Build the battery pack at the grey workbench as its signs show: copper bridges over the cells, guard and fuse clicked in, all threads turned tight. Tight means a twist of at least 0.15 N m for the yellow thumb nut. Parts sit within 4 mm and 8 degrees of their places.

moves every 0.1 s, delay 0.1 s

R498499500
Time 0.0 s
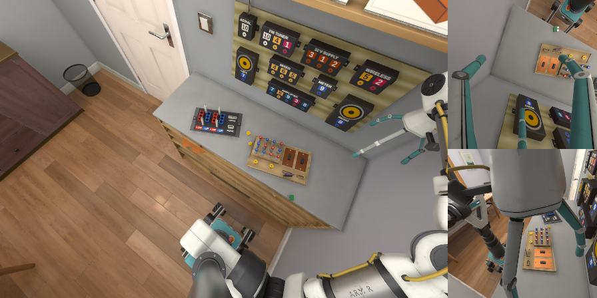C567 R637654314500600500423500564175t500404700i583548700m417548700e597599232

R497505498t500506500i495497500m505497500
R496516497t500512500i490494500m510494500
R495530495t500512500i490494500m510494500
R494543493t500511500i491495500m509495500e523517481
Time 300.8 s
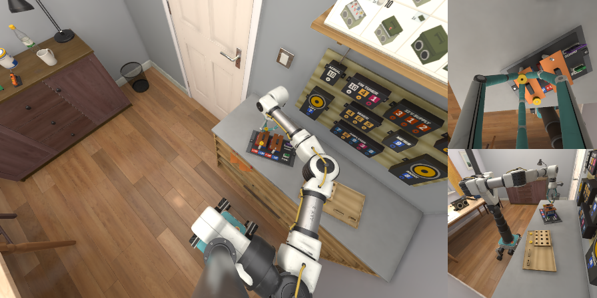C567 R561739382503600501519500402018t500484699i514507699m487507699e582658292

R499505499
R498505499m511491495
hold
hold
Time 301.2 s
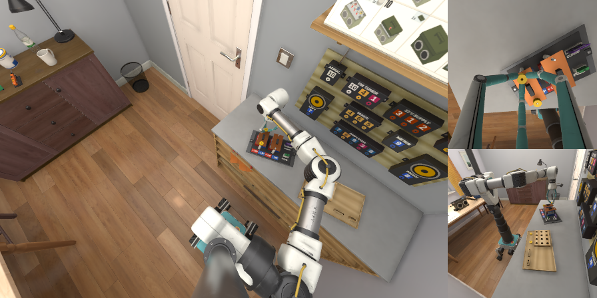C567 R561741382503600502519502402018t500484699i514507698m486506698e584660291

hold
R499499500
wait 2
R499502499
R499505499
R499507499
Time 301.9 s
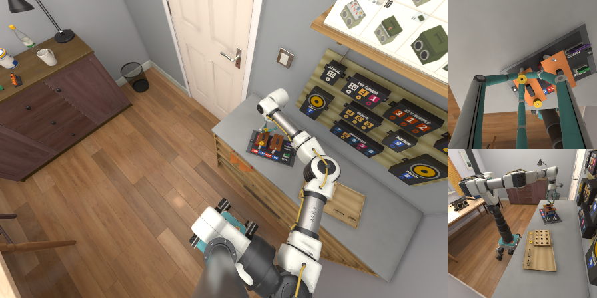C567 R561741382503600502519502402018t500484699i514506698m486506698e583660291

R499505500500504500500
R498503500500524500500e494500503
R498501500500548500500t500510498i490492496
R498501501500566500500
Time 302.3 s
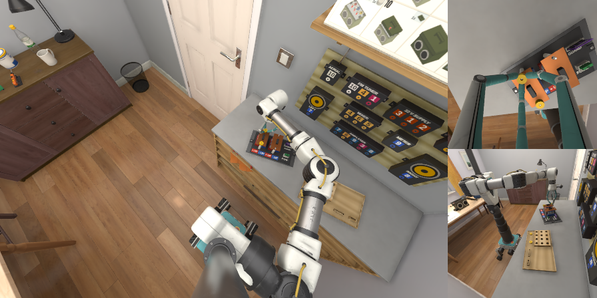C567 R561743382503600502507502400018t500483699i514506698m487506698e583661292

R499501501500576499500e487501506
R499501501500579499500
R499501501500581499500e487500505
R500501501500582500500
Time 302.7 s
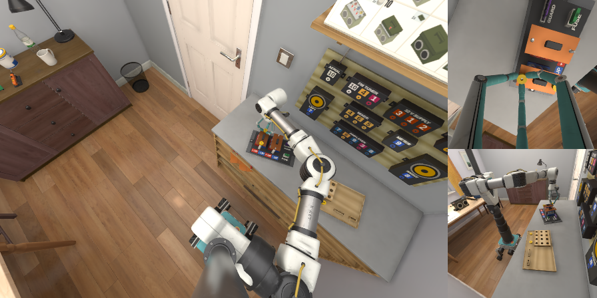C567 R561743382504600499434502425018t500484699i514506698m487506698e580660293

R500501501500582500500
R501501501500582500500e490502505
R501501500500581500500
R501501500500581500500e496498502
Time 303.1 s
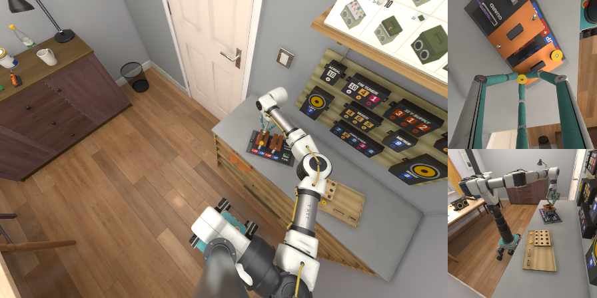C567 R561743383502600497400502503018t500484699i515506698m487506698e578661294

R501501499500582500500
R501501499500582500500
R501501499500582500500e503500499
R501501498500582500500
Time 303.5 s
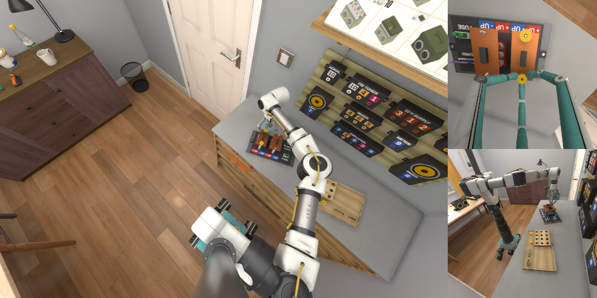C567 R561743383499600497447502585018t500484699i515506698m487506698e578660294

R501501498500582500500e507497497
R500501498500581500500i488493495m509491496
R500501497500581501500e509495497
R500501497500581501500
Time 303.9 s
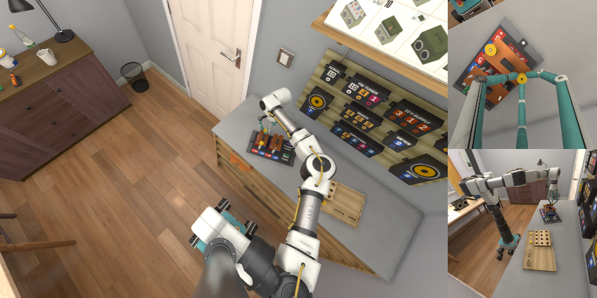C567 R561743383497600499531502595018t500484699i514506698m486506698e581658293

R500501497500582500500
R499501497500582500500e506494498
R498501498500582500500
R498501498501582500500e504492498
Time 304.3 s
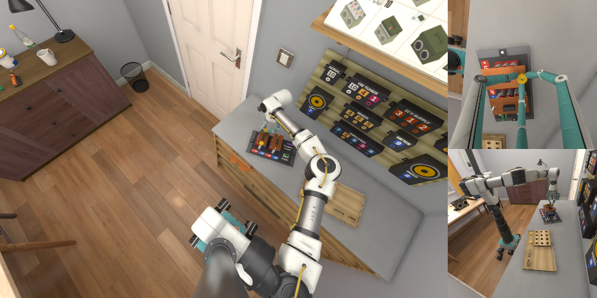C567 R561743382497600502588502547018t500483699i515506698m487506698e583657292

R498501498501582500500
R498501498500582500500e497490501
R497501499500577500500
R498501499500557500500
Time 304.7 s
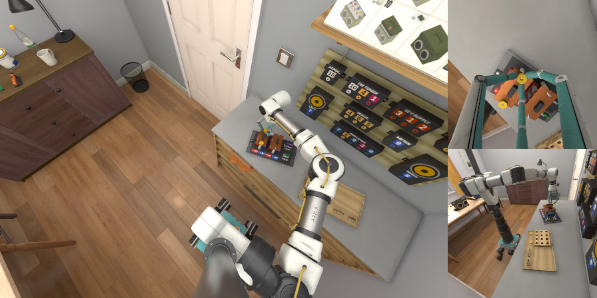C567 R561743382500600504588502453018t500483699i514506698m486505698e584653291

hold
R499501499500515500500
hold
hold
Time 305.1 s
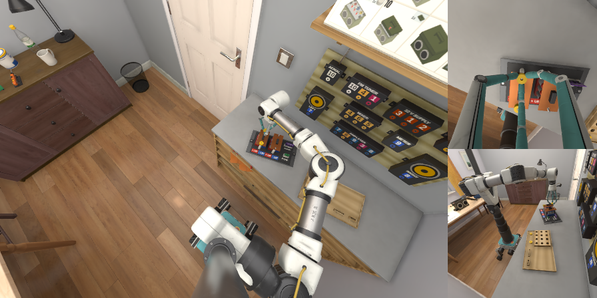C567 R561743382501600504572502430018t500483699i514506698m486505698e583652291

hold
Rt500508497i492495497m508494497
Rt500503499i497498499m503498499
Rt500499500i501500500m499500500
Rt500499500i501501500m499500500
Rt500498500i501501500m498501500
Ri501501500
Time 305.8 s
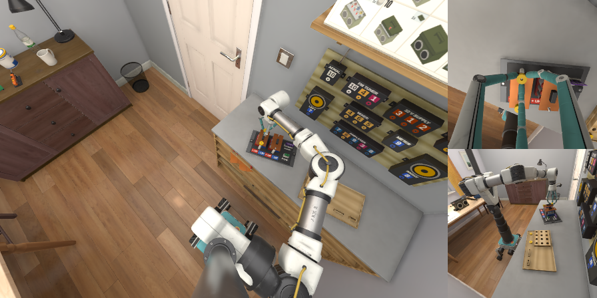C567 R561743382501600504571502429023t500481699i516507698m485506698e583652291

R498499500
R498494500
R498488500m498501501
R499486501498500500500i500499500
R499487501497496500500t500499500i499500500
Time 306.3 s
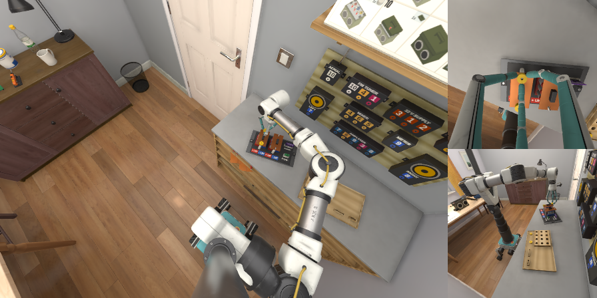C567 R561741382501600503571502429024t500480699i517507698m483507699e583651291

R498492501496476500500i500501500m499501500
R498496501498452500500t500503500i499502501m502501501e493507504
R498498500499433500500t500509500i497500501m504500501e497509502
R499499499500424500500t500505500
